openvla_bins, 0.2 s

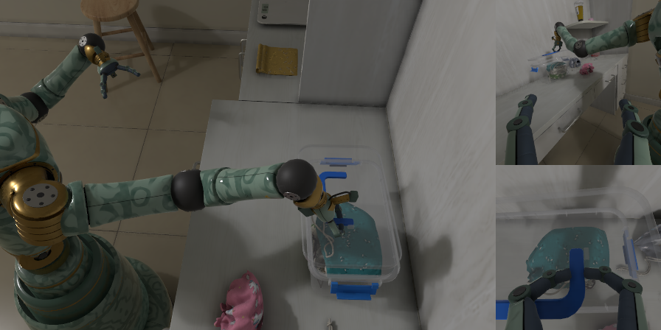R 179 111 810, 57 51 64, -2 79 -61, 10, tips 0 -11 84, 0 9 85. L -321 -204 1085, 58 69 -43, -80 59 -14, 83, tips 0 50 96, 0 -49 97. Camera 915, -1 -60 -80

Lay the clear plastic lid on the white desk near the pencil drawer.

127 128 129 128 128 128 0 128 128 128 128 128 128 128 128 128 128 128 128 255 128 128 128 128 128 128
